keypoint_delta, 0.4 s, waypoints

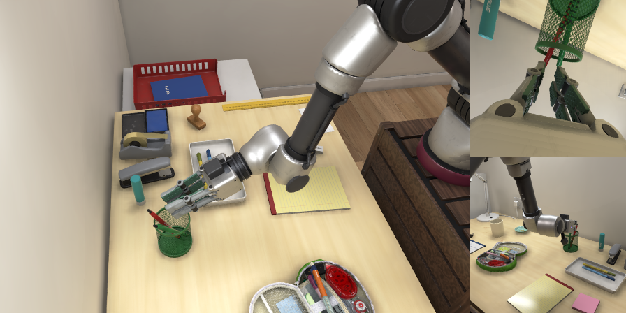R -111 688 516, -86 35 -37, 39 0 -92, 20. Camera 833, 2 72 69, 100 -3 0

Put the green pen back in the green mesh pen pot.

R534437515
